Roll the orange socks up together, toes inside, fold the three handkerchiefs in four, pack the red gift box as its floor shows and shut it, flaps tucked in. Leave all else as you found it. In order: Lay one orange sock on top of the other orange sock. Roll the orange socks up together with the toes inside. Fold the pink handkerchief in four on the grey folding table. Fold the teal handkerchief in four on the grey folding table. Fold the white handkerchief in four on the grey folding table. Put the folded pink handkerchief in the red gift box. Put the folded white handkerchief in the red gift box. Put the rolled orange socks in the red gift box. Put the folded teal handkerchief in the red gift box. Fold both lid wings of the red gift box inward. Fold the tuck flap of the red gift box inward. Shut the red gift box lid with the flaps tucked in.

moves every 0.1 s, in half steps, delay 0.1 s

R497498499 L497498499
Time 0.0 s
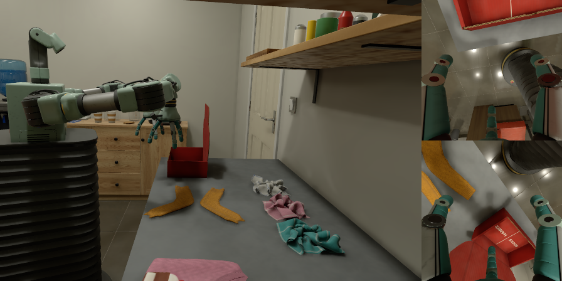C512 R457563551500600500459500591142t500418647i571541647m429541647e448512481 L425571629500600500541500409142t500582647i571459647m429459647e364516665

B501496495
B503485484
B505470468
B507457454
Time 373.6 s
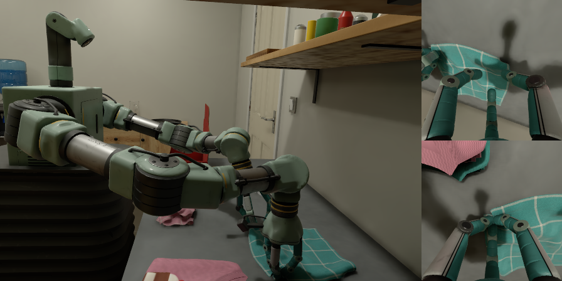C512 R541606399501600501551499586001t500495647i508507647m492507646e475544372 L536597443530593478438537570040t500528647i524486647m476486646e475552512

L508528494
L505516497
hold
hold
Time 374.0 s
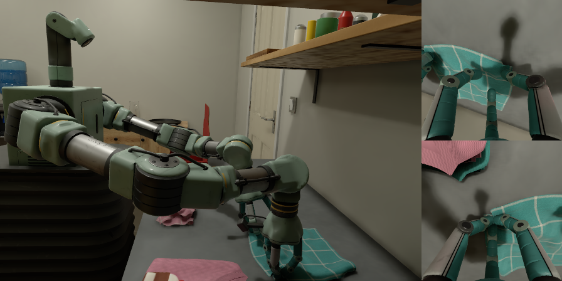C512 R541606399501600501551499586001t500495647i508507647m492507646e475544372 L538603442531593478439537570040t500528647i524486647m476486646e474554508

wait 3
L496500502
hold
L498502501
L498502501
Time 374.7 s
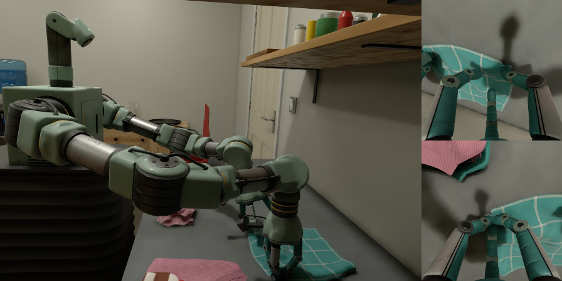C512 R541606399501600501551499586001t500495647i508507647m492507646e475544372 L538603442531593478439537570040t500528647i524486647m476486646e474554508

hold
L496502500500502500500
hold
L496502500
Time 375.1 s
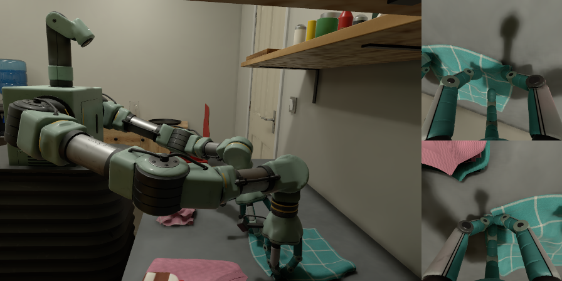C512 R541606399501600501551499586001t500495647i508507647m492507646e475544372 L538604442531593478439537570040t500528647i524486647m476486646e474554508

L498502501
L498504501t500501500
R498498501500500500500 L498498501
hold
Lt500502501
Lt500502501
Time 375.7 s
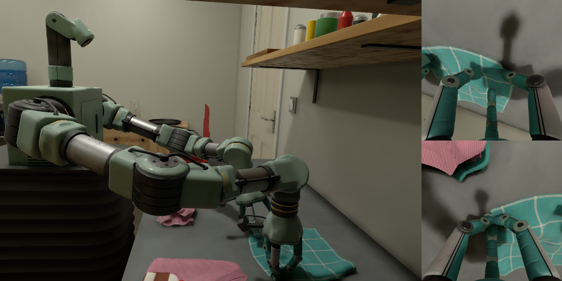C512 R541606399501600501551499586001t500495647i508507647m492507646e475543372 L538604441530593478439537570039t500527646i524486647m476486646e474554508

Lt500502501
Lt500502501
hold
R495496504 L494498505
R491494509 L491498509498498501500
R486492513 L484498514499498503500
R481490520 L479498521499496503500t500503500
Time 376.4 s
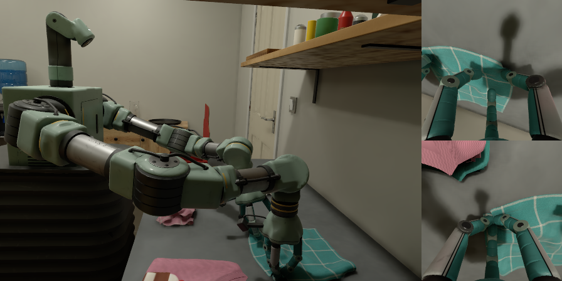C512 R541606400501600501551499586001t500495647i508507647m492506646e475543372 L538604441530593478439537570039t500527647i524486647m476486646e474555508

R476486524 L474498525502496504500t500503501
R472484529 L472498529502496504500t500503501
R471484531498500501500 L470498530503496505500t500503501
R471484531 L468500531
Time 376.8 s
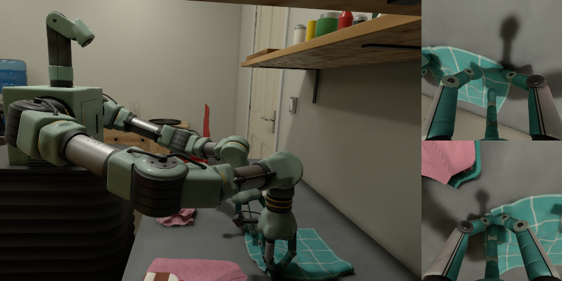C512 R538605403501600500551499586001t500495647i508507647m492506646e474543370 L535604445529593479437536569040t500528647i524486647m476486646e474556513

R469486532 L468500531503498505500
R469488532 L468500531503498505500t500503501
R469490532 L468500531503498507500
R469492532501502502500 L468500531503498507500
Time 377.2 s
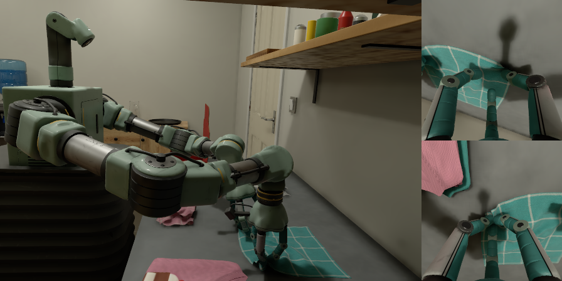C512 R534603408500600500551500586001t500495647i508507647m492506646e474543369 L530604449527594480435533569040t500528646i524486647m476486646e474557519

R467492533 L468500531503500507500
R467492533 L468500531505500506500t500504501
R466492531500502500500 L468500531506500508500
R466494531 L468500531506500508500
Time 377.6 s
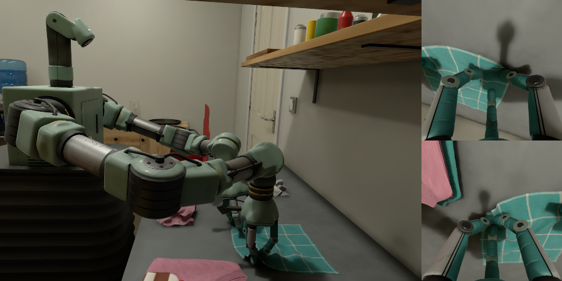C512 R529602413500600500552500585001t500495647i508507647m492506646e474543369 L525604453524596482434529569040t500527646i524486647m476486646e474557523

R466494531500502500500 L470500530507500510500
R466494531500502500500 L469500528507500510500t500504501
R468494531500504500500 L471500527507500510500
R471496527 L473500526506500508500
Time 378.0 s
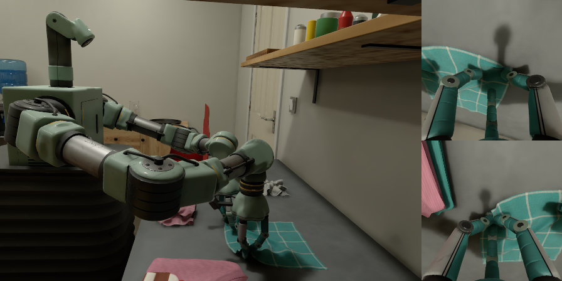C512 R524602417500600500553500585001t500495647i508507647m492506646e473544368 L521605458519597486432523570040t500528646i524486647m476486646e474556527

R475496523 L477500522503500507500
R480496518500502500500 L482500517503500507500
R486496513 L488500512
hold
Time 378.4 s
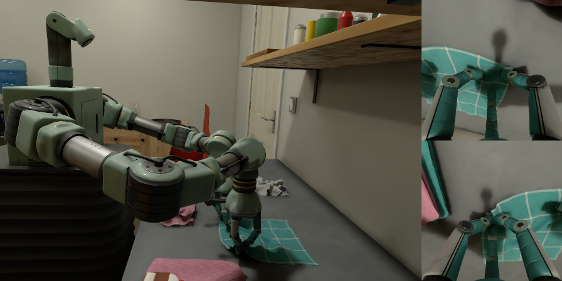C512 R520601421500600500554500584001t500495647i508507647m492506646e473545368 L517605461515598489431519570040t500528647i524486647m476486646e474555529

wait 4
R497498504
R497496504 Lt500502501
hold
R497496504
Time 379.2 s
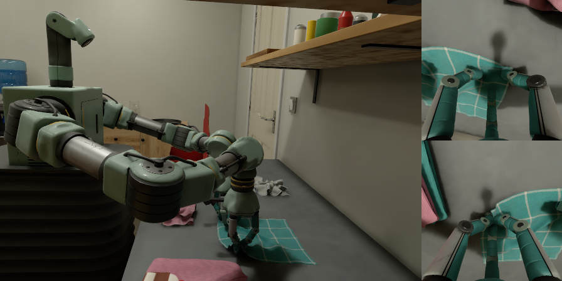C512 R520601422500600500555500584001t500495647i508507647m492506646e473545369 L517605462513599489431517571040t500528647i524486647m476486646e475555530

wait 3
L498500501501500502500
L498500501504498505500
L500502500506496508500
L502502499510496511500
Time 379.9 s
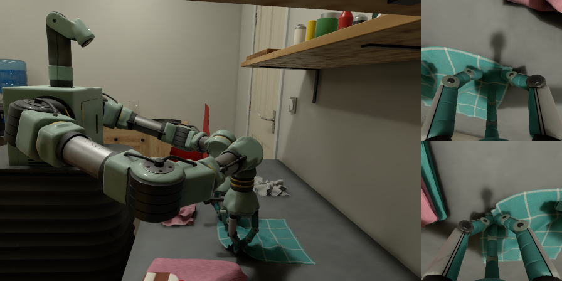C512 R519601422500600500554500584001t500495647i508507647m492506646e473545369 L516605462512599490431516571040t500528647i524486647m476486646e475555529

L502504499511494515500
L502504499512494516500
L500502500511494515500
L498502501508496512500
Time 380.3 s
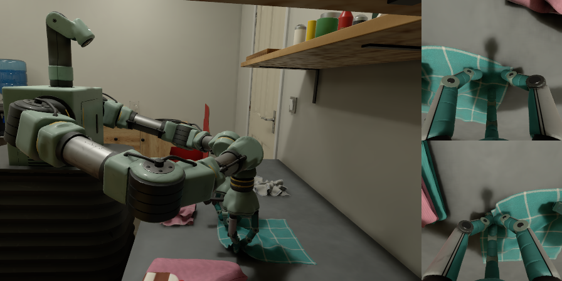C512 R519601422500600500554500584001t500495647i508507647m492506646e473545369 L517606462506600496428507569040t500528647i524486647m476486646e476552524

Lt500503501
hold
hold
Li500501500
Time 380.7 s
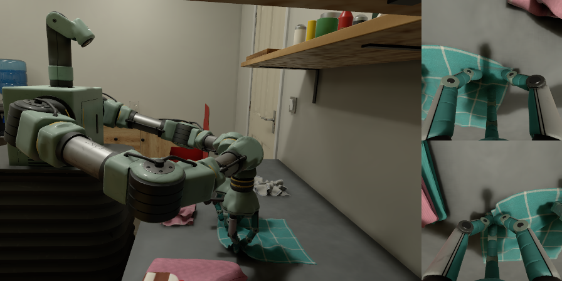C512 R519601422500600500554500584001t500495647i508507647m492506646e473545369 L517606462500600500427500568040t500528647i524486647m476486646e476550520

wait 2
Lt500495500i496503500m504502500
L498500501
L498502501t500494500i495503500m504502500
Lt500494500i495503500m504503500
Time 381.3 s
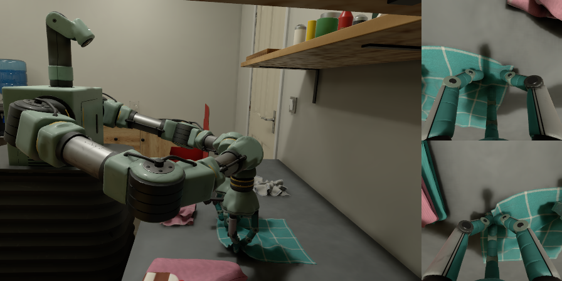C512 R519601422500600500554500584001t500495647i508507647m492506646e473545369 L517606462500600500427500568033t500525647i521487647m479487647e476550520

Lt500494500i495503500m504503500
Lt500494499i495503499m504503500
L501502502t500493499i495503499m504502500
Li495503500m504502500
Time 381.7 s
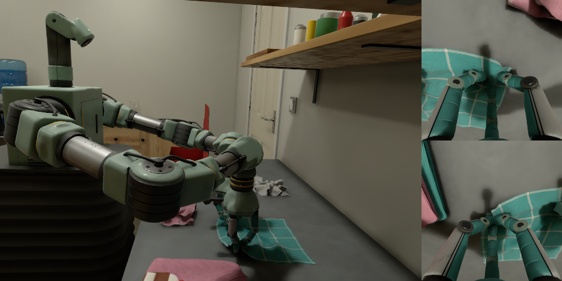C512 R519601422500600500554500584001t500495647i508507647m492506646e473545369 L517606462500600500427500568022t500519647i516490647m483491647e476550520

Lt500495500i496503500m504502500
Lt500495500i496503500m504502500
Lt500495500i495503500m505502500
Lt500495500i495503500m505503500
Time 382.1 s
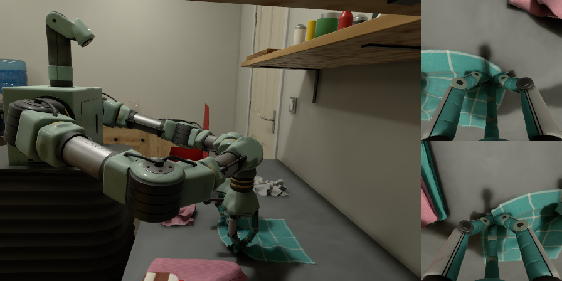C512 R519601422500600500554500584001t500495647i508507647m492506646e473545369 L517606462500600500427500568012t500513647i513493647m487493647e476550520

Lt500495500i495503500m505503500
Lt500495500i499500500m505503500
Lt500494500i500500499m506503499
Lt500494499m505502499
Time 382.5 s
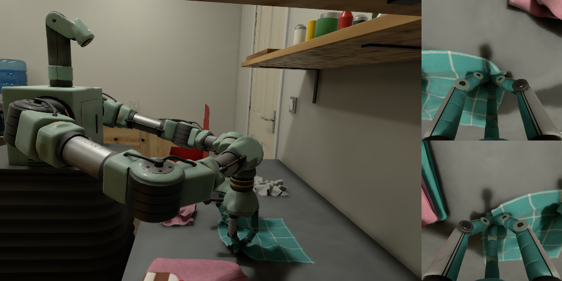C512 R519601422500600500555500584001t500495647i508507647m492506646e473545369 L517606462500600499427501568006t500508648i511493648m490494648e476550520

Lt500497498i496502498m504503498
Lt500491495i487507494m512508493
Lt500485491i480512488m519512487
L497502504t500481489i477513485m523515484
hold
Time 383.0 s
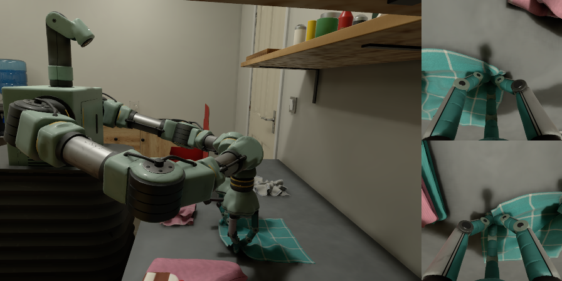C512 R519601422500600500554500584001t500495647i508507647m492506646e473545369 L517606462500600500427500568003t500507647i510495647m492494648e476550520

Lt500482489
hold
hold
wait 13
R498494501 L496496502
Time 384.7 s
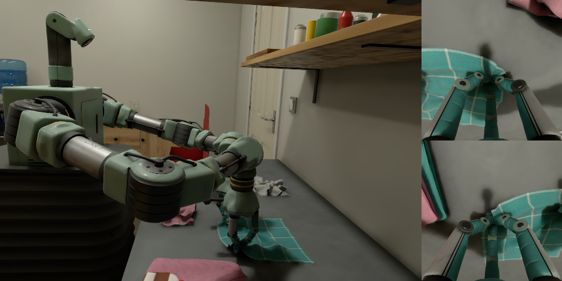C512 R519601422500600500554500584001t500495647i508507647m492506646e473545369 L517606462501600500427501568003t500507647i510495647m492493647e476550520

R496488502 L496488502
R496480502 L495476503
R495474503 L493462503500500500500
R494466501 L492450506
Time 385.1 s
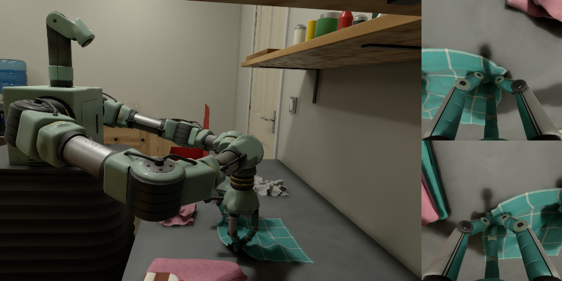C512 R519600422500600500555500584001t500495647i508507647m492506646e473544369 L517605462500600500427500568003t500507647i510495647m492494648e476549521

R492462502 L489446510
R489458505 L488444512
R488456508 L486442513
R484456514 L483444517500502500500
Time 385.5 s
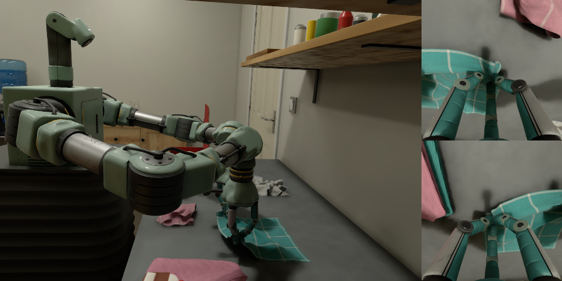C512 R519595422500600500554500584001t500495647i508507647m492506646e473541368 L516598463500600500427500568003t500507647i510495647m492494648e477545523

R483454517500502500500 L483444519
R483456521 L482450522
R482458522 L483454521500502500500
R485464520500502500500 L485464520
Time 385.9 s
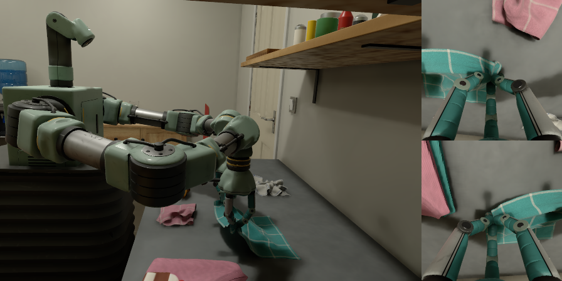C512 R516588424500600500555500583001t500495647i508507647m492506646e474538368 L513589466500600500427500569003t500507647i510495647m492494648e478540526

R486472518 L487472515
hold
L494488507
hold
